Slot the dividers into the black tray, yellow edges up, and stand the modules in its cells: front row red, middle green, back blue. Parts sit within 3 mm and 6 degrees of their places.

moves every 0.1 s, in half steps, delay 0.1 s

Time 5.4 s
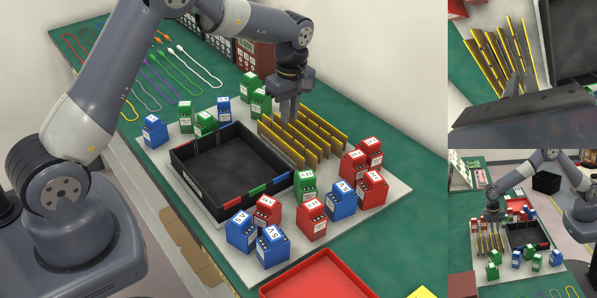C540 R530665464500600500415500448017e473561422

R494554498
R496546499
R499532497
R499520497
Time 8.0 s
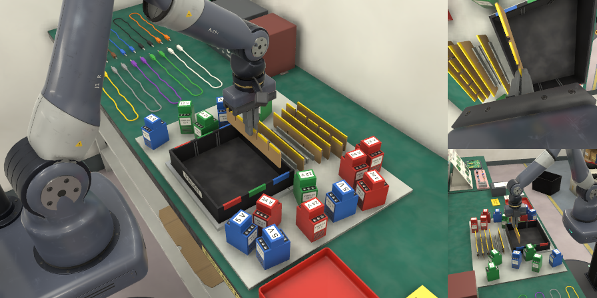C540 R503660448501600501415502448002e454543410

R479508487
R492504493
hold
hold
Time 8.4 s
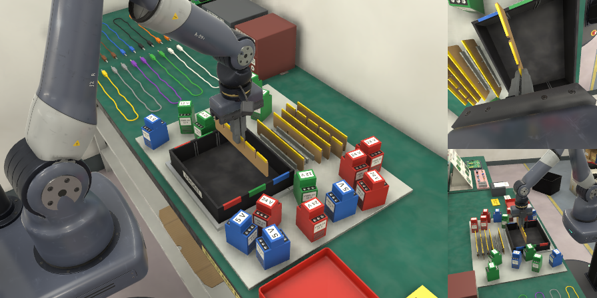C540 R499662446501600501415501448002e453542409

R500500500
hold
hold
hold
R500506500
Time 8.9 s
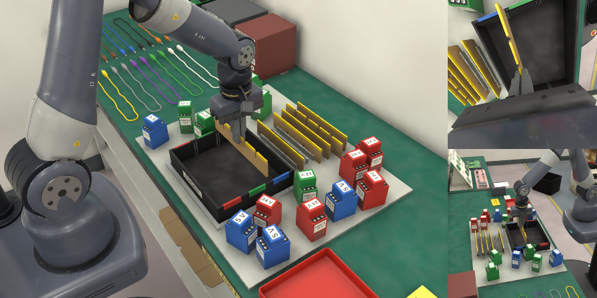C540 R499662446501600501415501448002e453542409

R502514501
R502520501
R500522500
R499528497
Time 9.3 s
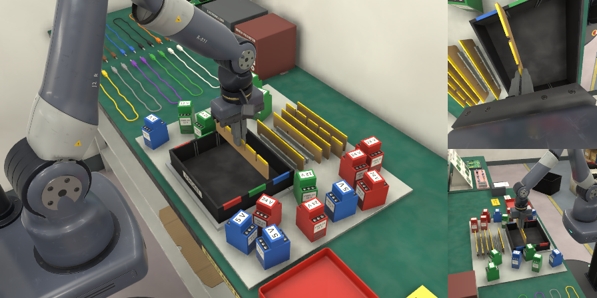C540 R499666446501600501415501448002e456544411

R501534498502500501500
R501540498
R500540500
R500530500
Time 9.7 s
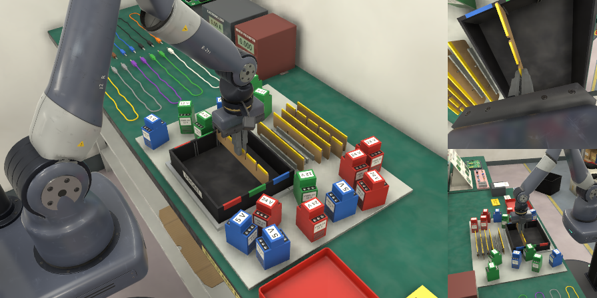C540 R499672446500600501415501448002e459547414

R500518500500500500515
hold
hold
hold
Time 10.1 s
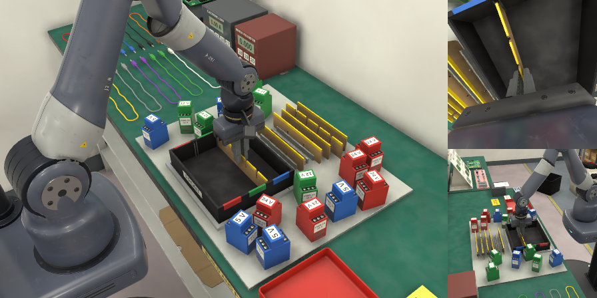C540 R500677446500600501415501448016e462549416

R499500497
hold
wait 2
R499484497
R501470498
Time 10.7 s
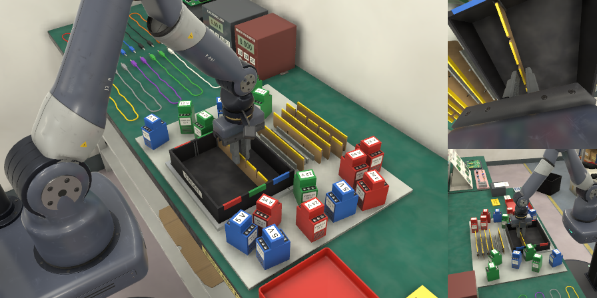C540 R499677446500600501415501448017e461549415

R503456499
R508452502
R530466518
R554486534
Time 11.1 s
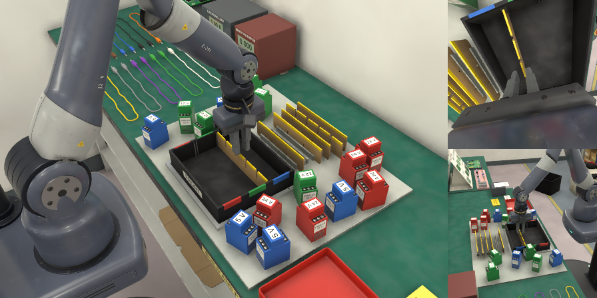C540 R501668447500600501415501448017e458546413

R578498546
R594498555
R601498559
R600500561
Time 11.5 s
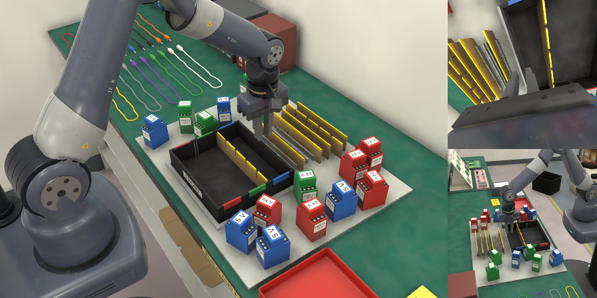C540 R516667456500600501415500448017e466553417

R596500560
R593500557
R576500545
R555504532
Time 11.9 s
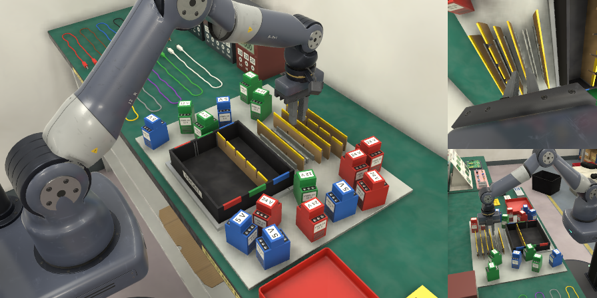C540 R540667471500600501415500448017e480572427

R534506519
R516506509
R506502502
hold
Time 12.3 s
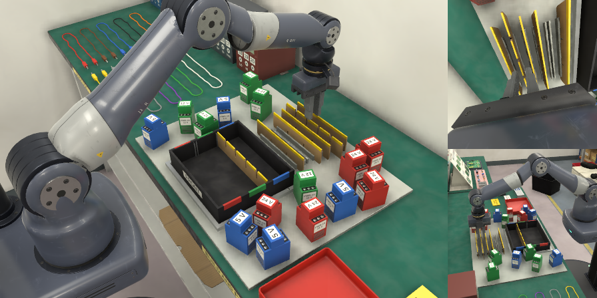C540 R547669475500600501415500448017e483578428

hold
hold
hold
R498508499
R498520499501500498500
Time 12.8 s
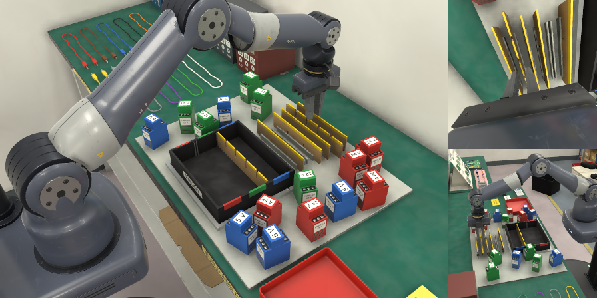C540 R547669475500600501415501448017e483578428

R498534499
R499538497
R499532497
R501520498
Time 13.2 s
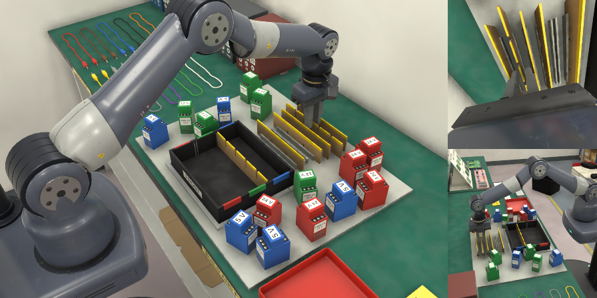C540 R547677475501600501415501448017e485581430

hold
R499500497
R498498499500500500483
hold
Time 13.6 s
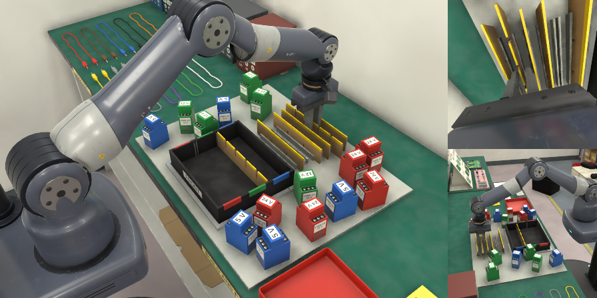C540 R547679475501600501415501448017e485582430

hold
hold
hold
hold
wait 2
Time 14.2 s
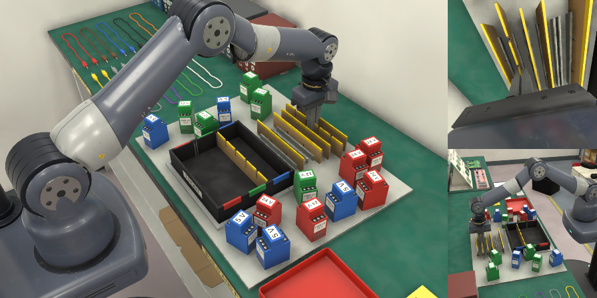C540 R547679475501600501415501448002e485582430

R499484497
R499466497
R499438497
R495422496
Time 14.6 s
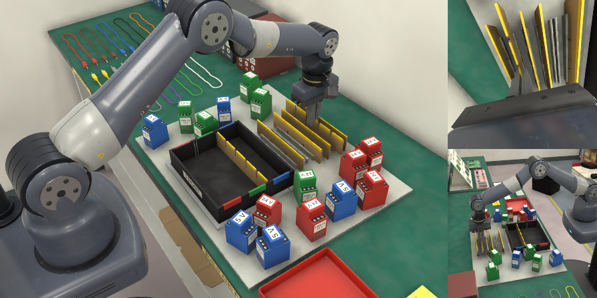C540 R547671475501600501415501448002e483578429

R471430480
R441452462
R416474448
R400490437
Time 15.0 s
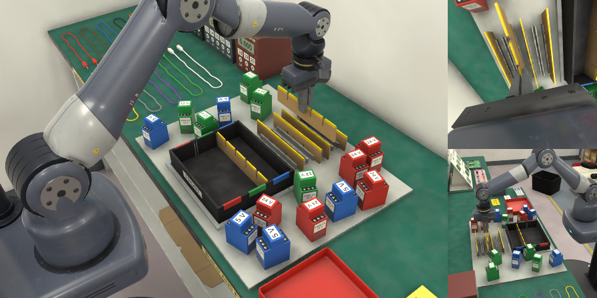C540 R538661470501600501415502448002e477567425

R395498433
R393498432
R393500432
R393500432
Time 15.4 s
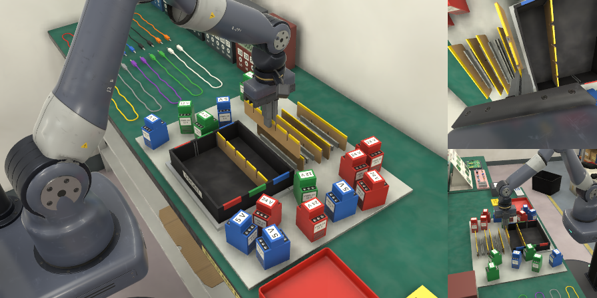C540 R512660454502600502415502448002e460547414

R395500435
R400500437
R418502449
R437506461
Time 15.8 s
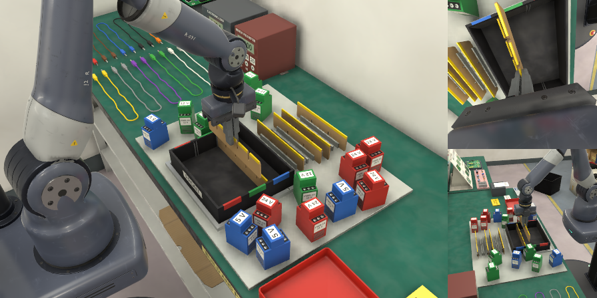C540 R491661441501600501415502448002e447538405

R462508475
R481508486
hold
hold
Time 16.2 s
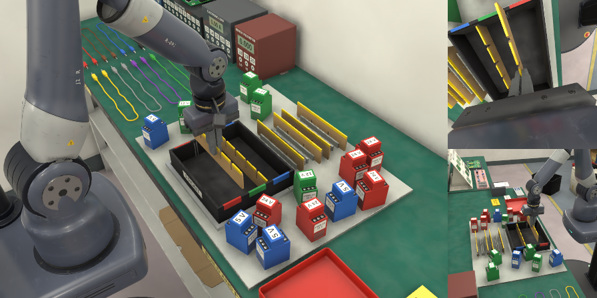C540 R485663437501600501415501448002e445537404

R500500500
hold
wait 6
R503508499
R503516499
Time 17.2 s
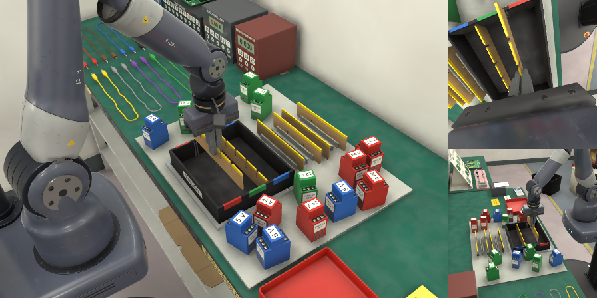C540 R485663438501600501415501448002e446538404

R502518501
R500520500499500502500
R498530499
R499538497
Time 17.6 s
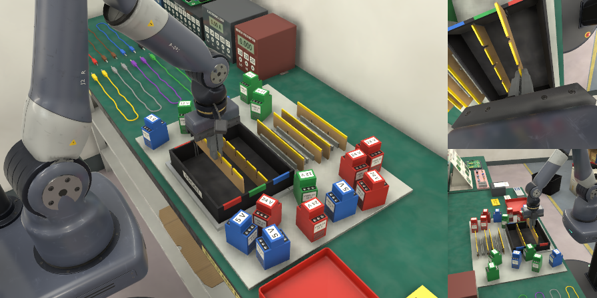C540 R486667438500600501415501448002e448539406

R501540498
R501538498
R500528500
R500516500501500498515
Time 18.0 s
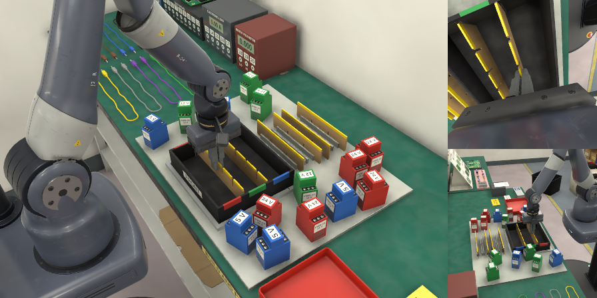C540 R486676438500600501415500448002e454543411

R500508500
R501502498
hold
hold
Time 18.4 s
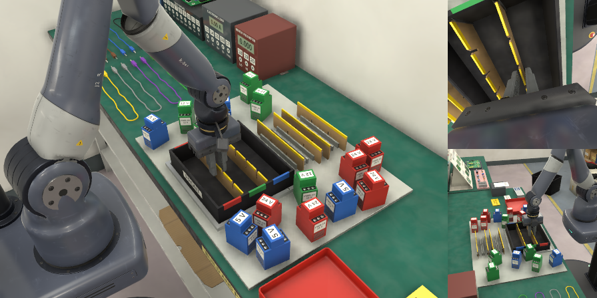C540 R486678438501600501415501448017e455544412

hold
R500484500
R500466500
R501448498
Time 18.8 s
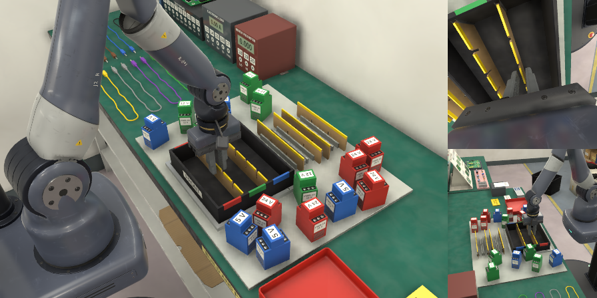C540 R486674438501600501415501448017e453542410

R506442502
R528456517
R557480533
R583494549
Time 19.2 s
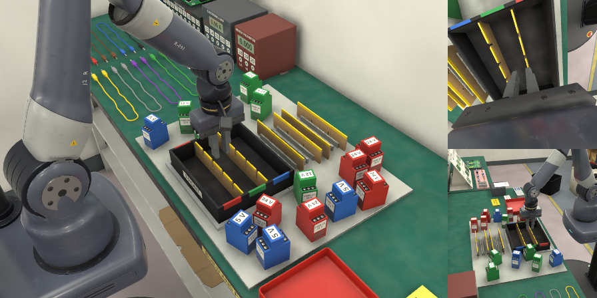C540 R492665442501600501415501448017e451541408

R599500559
R604502562
R602504562
R584510552
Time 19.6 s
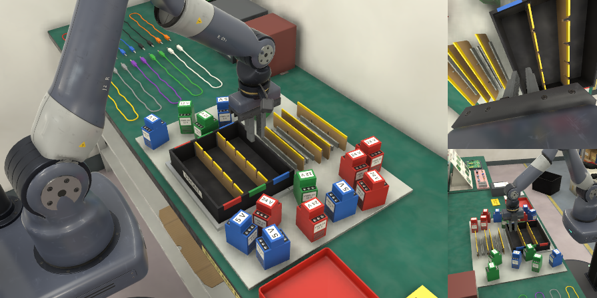C540 R515666455500600501415500448017e464551416

R560516536
R534516519
R516514509
R504508501
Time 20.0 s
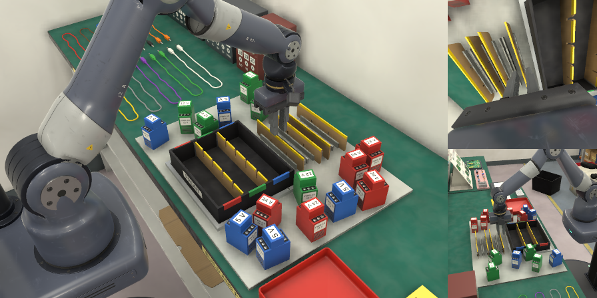C540 R524669461500600501415500448017e471558421

hold
hold
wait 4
R497496497
hold
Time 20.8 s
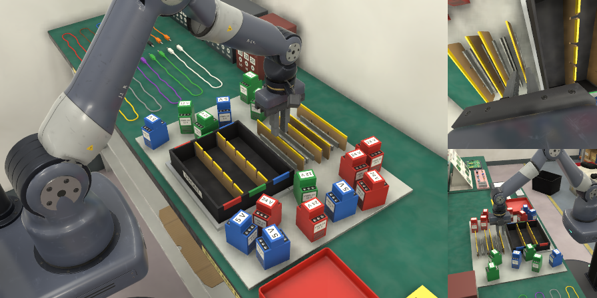C540 R524670461501600501415501448017e471558421

hold
hold
R498508499
R499520497
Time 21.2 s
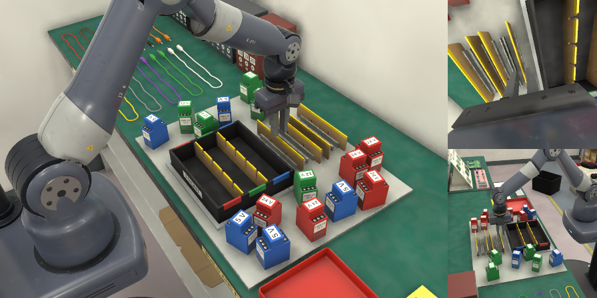C540 R524670461501600501415501448017e471558421

R499532497
R499536497502502501500
R498530499
R499518497500500500500
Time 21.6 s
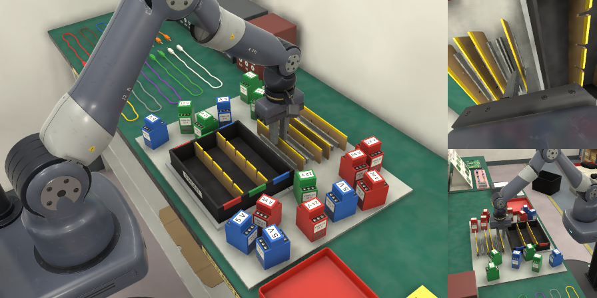C540 R524677461500600502414501449017e473562423

R499508497
hold
hold
R498498499500500500483
hold
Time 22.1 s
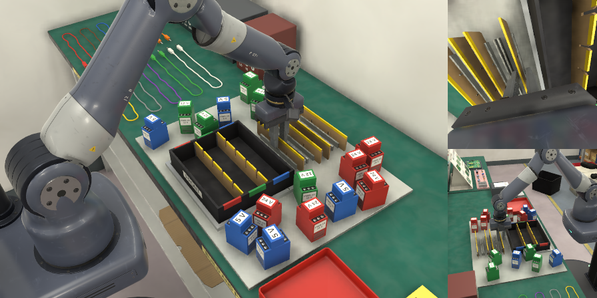C540 R524678461500600501414501449017e474562423

hold
hold
hold
hold
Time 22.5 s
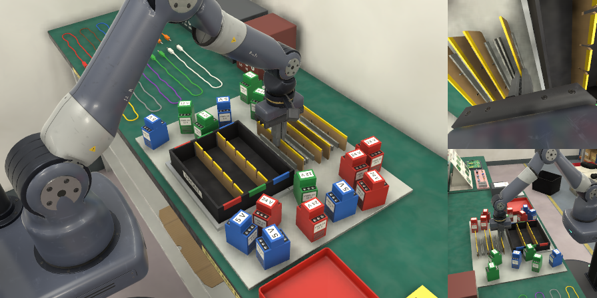C540 R524678461500600501414501448002e474562423

R499484497
R497466497
R497442495
R494428492
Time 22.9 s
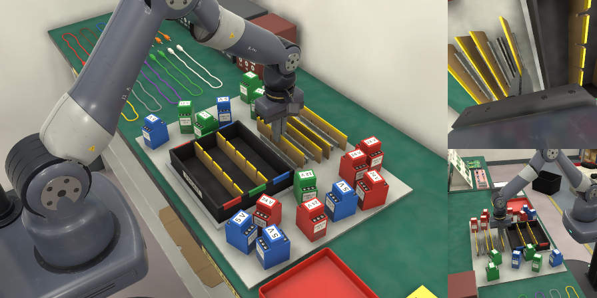C540 R523672461500600501414501449002e471559421

R487438481500494500500
R481458469500484500500
R475474460500468500500
R474484458500452500500
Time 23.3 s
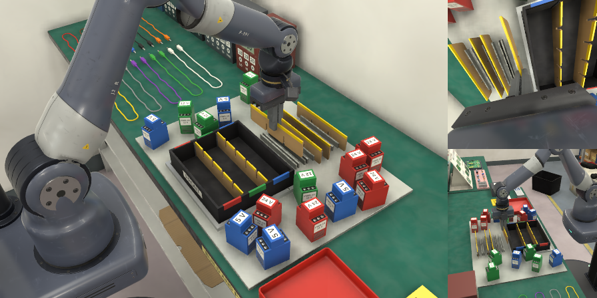C540 R519661455500600501422501437002e465551415

R472492457500442500500
R470496455500438500500
R470496455500438500500
R472498455500438500500
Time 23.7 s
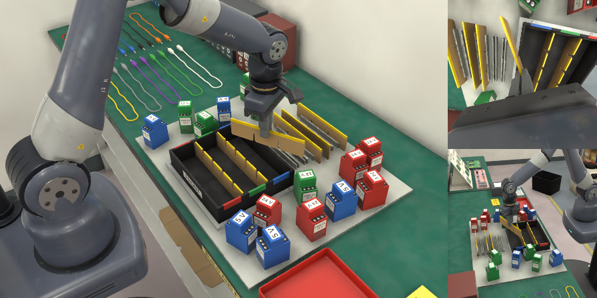C540 R513660446500600501457501410002e460546410

R470500455500438500500
R470500457500438500500
R470498457500438500500
R472500455500438500500
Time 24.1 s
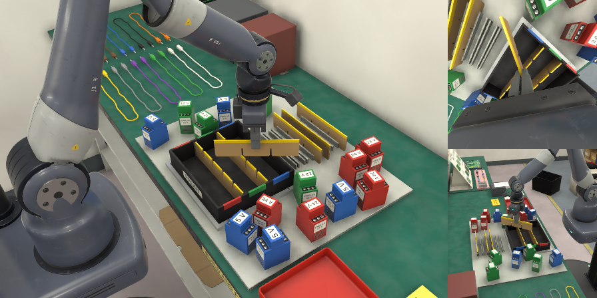C540 R507661436500600501504501400002e456542404

R474502458500438500500
R475506460500440500500
R480508471500452500500
R488508484500468500500
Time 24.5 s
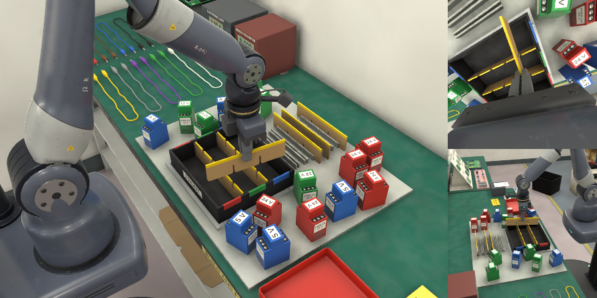C540 R501662428500600502545501411002e453540401

R496504492498484499500
hold
hold
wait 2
R501508498
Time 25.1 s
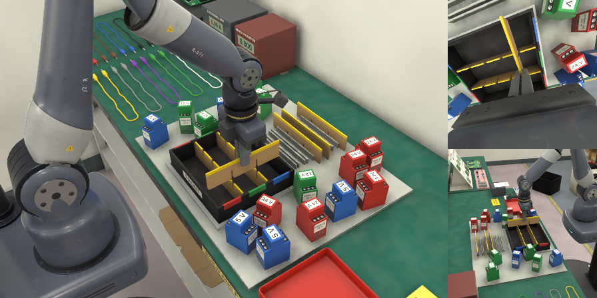C540 R501663427500600501552500414002e453540401

R501514498
R499518497
R499520497
R500530500
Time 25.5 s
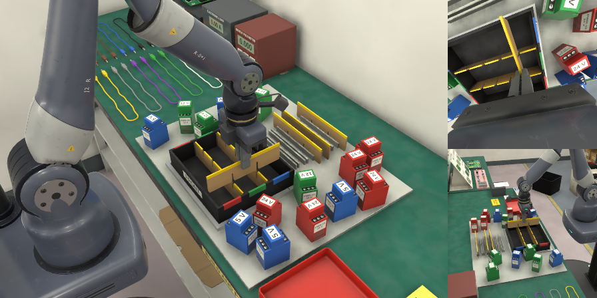C540 R501665427500600501552500414002e455541402

R500538500
R498540499
R498536499
R500528500
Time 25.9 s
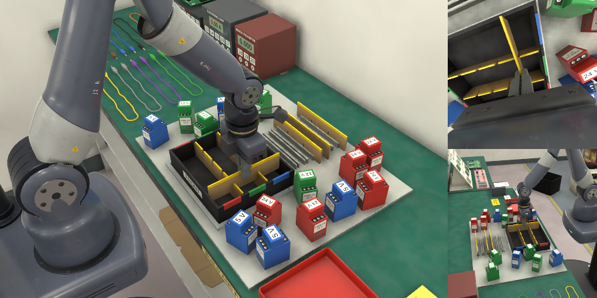C540 R501674427500600500552500414002e462545405

R500518500500500500515
hold
hold
hold
